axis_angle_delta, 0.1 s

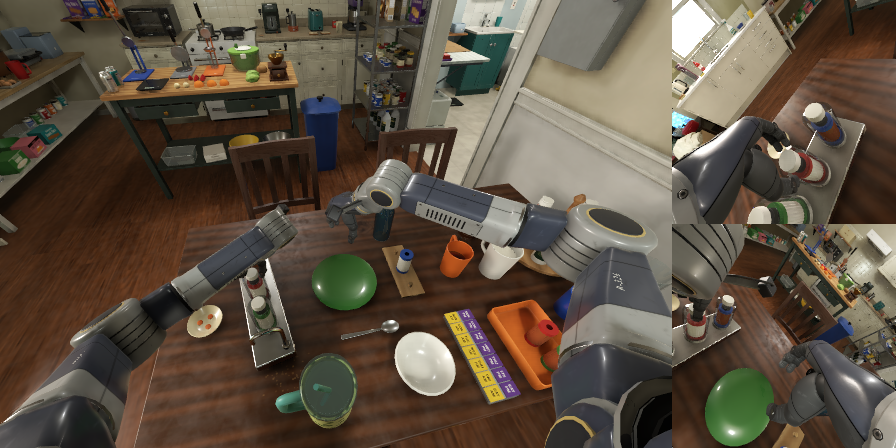R 572 -52 289, 0 0 -100, 85 53 0, 56, tips 15 11 125, 24 82 126, 6 83 126, -10 40 66, -22 39 60. L 538 200 178, 0 0 -100, -25 -97 0, 44, tips 15 -17 124, 24 -76 125, 6 -76 125, -10 -40 66, -22 -39 60. Base. Camera 116 -5 778, 70 -5 -71, -7 -100 0

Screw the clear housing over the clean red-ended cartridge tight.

right position: 0.0 0.0 0.0; gripper: 5.6; thumb: 0.0 0.0 0.0; index: 0.0 0.0 0.0; middle: 0.0 0.0 0.0; ring: 0.0 0.0 0.0; little: 0.0 0.0 0.0
left position: 0.0 0.0 0.0; gripper: 4.0; thumb: 0.0 -0.5 0.0; index: 0.0 0.4 0.0; middle: 0.0 0.5 0.0; little: 0.0 0.0 0.0
base: 0.0 0.0 0.0
